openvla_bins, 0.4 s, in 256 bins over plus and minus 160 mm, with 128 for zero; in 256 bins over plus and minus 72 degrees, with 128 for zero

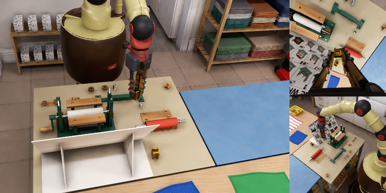R -37 -29 1177, -10 73 68, 73 -41 55, 25. Base. Camera 1017, 11 -73 -68

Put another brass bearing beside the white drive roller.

63 102 121 124 157 154 31 128 128 128
